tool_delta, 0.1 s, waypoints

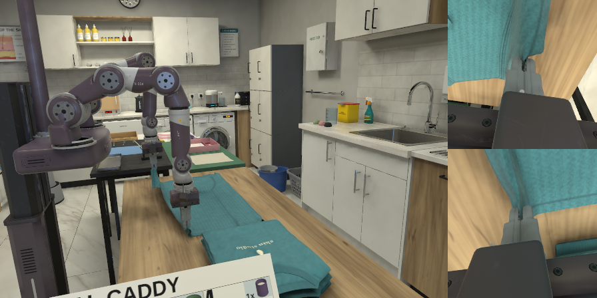R -151 497 1015, 0 100 0, 96 0 29, 3. L -361 417 1485, 1 100 1, -96 1 -28, 4. Base. Camera 1346, -1 22 97, 100 4 0

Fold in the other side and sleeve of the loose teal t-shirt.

R500509496500500500498 L500471489499501499499 B500500500
